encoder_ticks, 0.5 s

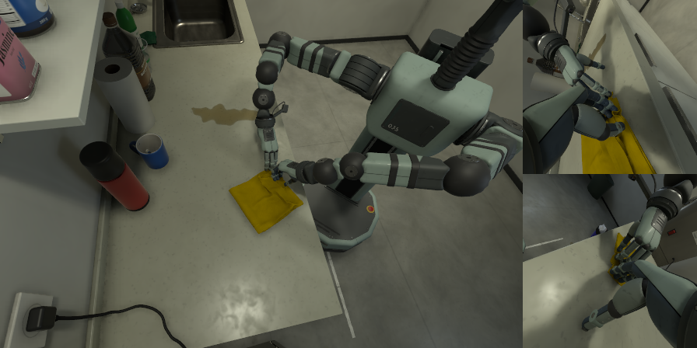R joints 135 100 57 125 67 -11 -112, 369 -345 11, 6 -5 -100, 63 77 1, 81, tips 12 -10 103, 18 89 104, 3 90 105, -11 91 103. L joints 108 -15 65 73 22 -20 -95, 423 -251 17, 21 -10 -97, 31 95 -3, 19, tips 13 -23 104, 17 -55 106, 3 -54 105, -11 -55 102. Torso joints 695. Camera 822 -136 755, -44 -22 -87, -55 83 7
3585,3190,2692,3467,2813,1921,775,81,12,-10,103,18,89,104,3,90,105,-11,91,103,3281,1876,2790,2880,2300,1821,966,19,13,-23,104,17,-55,106,3,-54,105,-11,-55,102,695

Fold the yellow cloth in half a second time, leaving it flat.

3595,3180,2709,3472,2836,1910,794,81,12,-10,104,18,90,103,4,90,106,-11,90,103,3306,1894,2819,2915,2332,1865,1041,20,13,-23,104,17,-56,106,3,-56,105,-11,-57,102,695
